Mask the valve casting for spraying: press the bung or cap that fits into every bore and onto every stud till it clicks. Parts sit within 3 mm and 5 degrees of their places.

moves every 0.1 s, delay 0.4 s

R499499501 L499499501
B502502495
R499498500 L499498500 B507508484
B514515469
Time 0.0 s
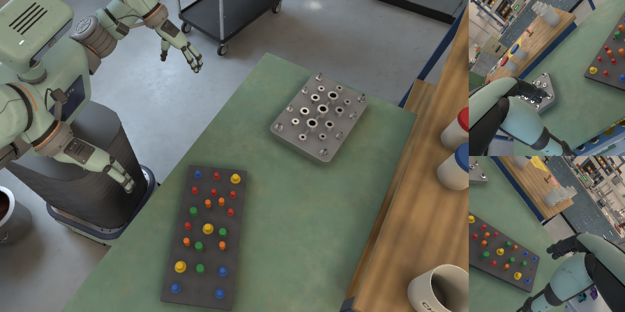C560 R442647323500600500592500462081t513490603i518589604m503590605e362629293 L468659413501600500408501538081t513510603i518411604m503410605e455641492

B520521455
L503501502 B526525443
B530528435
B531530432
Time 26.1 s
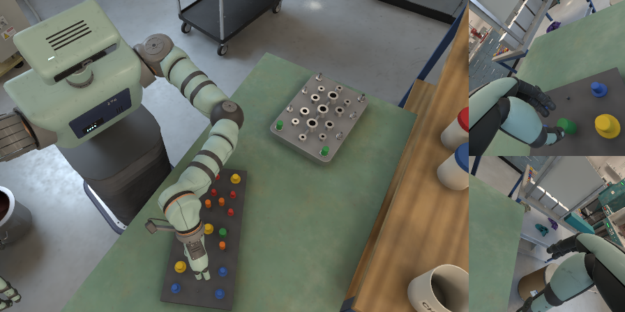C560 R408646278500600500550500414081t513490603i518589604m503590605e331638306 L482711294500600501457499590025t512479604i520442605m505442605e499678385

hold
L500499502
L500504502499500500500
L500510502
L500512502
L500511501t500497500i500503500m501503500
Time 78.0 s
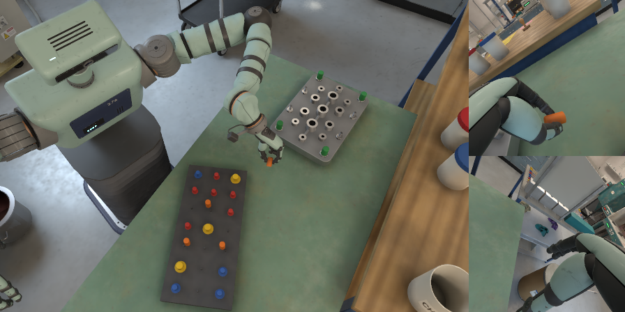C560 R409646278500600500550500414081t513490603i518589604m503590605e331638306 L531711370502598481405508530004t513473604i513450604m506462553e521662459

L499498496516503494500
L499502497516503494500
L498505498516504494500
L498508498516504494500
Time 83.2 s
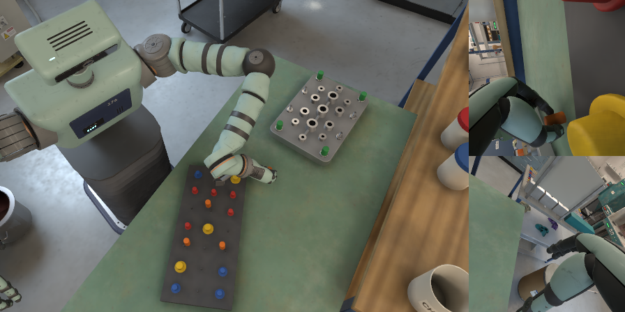C560 R409646278500600500550500414081t513490603i518589604m503590605e331638306 L531725368537571560415500553009t513476604i513447605m506462553e520665420

Lm500501502
hold
L498495499
L495491495
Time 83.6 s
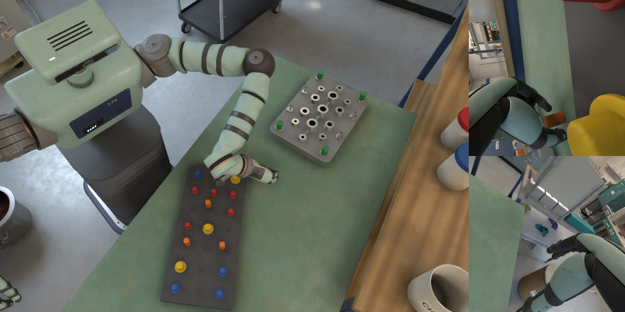C560 R409646278500600500550500414081t513490603i518589604m503590605e331638306 L531725368537571560415500553019t513483605i513439605m506463559e520665420

L493484491
L491474488
L493469491
L496468497
L499473500
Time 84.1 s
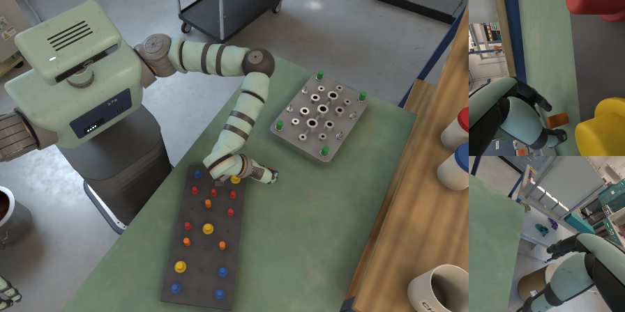C560 R409646278500600500550500414081t513490603i518589604m503590605e331638306 L530723367537571560415500553020t513483604i513438606m506464562e520664418

L500481501
L500489502
hold
hold
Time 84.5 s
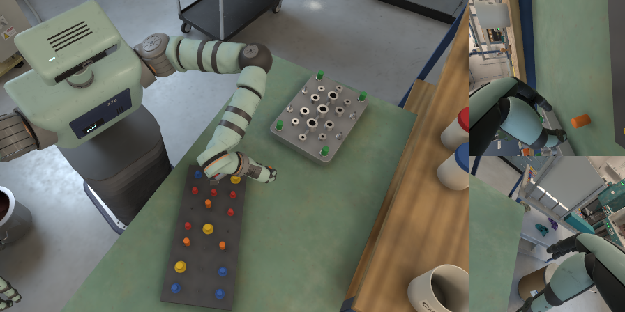C560 R408646278500600500550500414081t513490603i518589604m503590605e331638306 L528711363538571560415500553020t513483604i513438606m506464562e517656416

hold
L501496503494500504500e506508510
L502494506488500508500e510510522
L504493508486499509500e510508527
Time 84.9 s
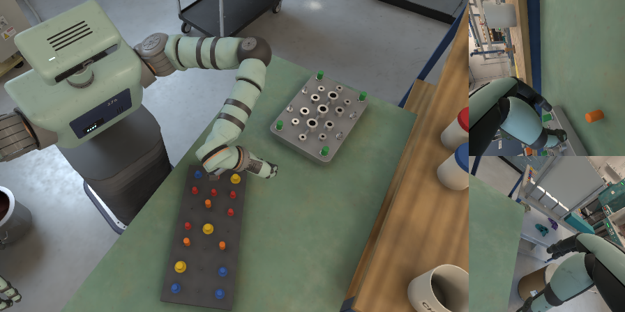C560 R409646278500600500550500414081t513490603i518589604m503590605e331638306 L528706363538571560415500553020t513483604i513438606m506464562e516653417

L504492508485499509500e509508529
L503493507485500509500
L503492507486500509500
L503493507486500509500
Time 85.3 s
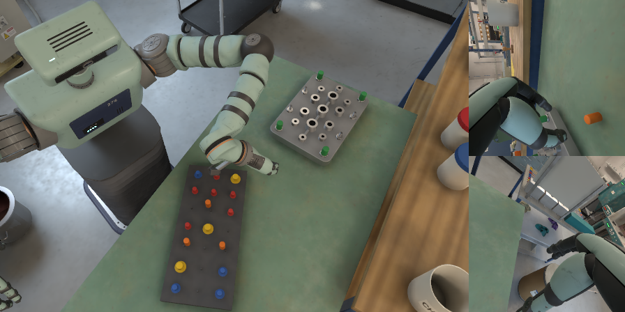C560 R409646278500600500550500414081t513490603i518589604m503590605e331638306 L528705364532580551415500553020t513483604i513438606m506464562e519655422

L503494507485500509500
L503494507485500509500
L504493507486500510500
L504493507486500510500
